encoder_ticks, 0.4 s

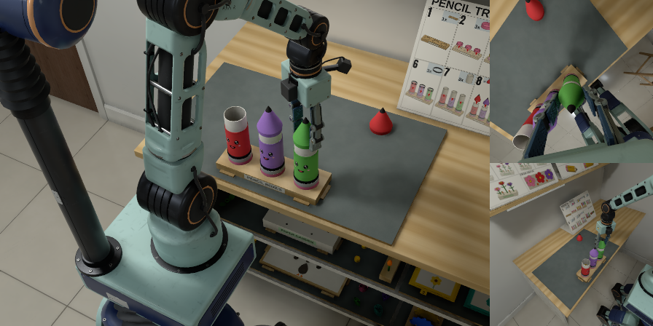R joints 5 8 -7 125 1 47 16, 385 -75 189, 0 0 -100, -50 -87 0, 56. Torso joints 340. Base. Camera -486 -511 1189, 55 38 -74, 50 -86 -8
2106,2144,1964,3473,2065,2578,2234,56,340,0,0,2048

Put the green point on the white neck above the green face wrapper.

2106,2148,1964,3475,2066,2572,2233,53,340,0,0,2048
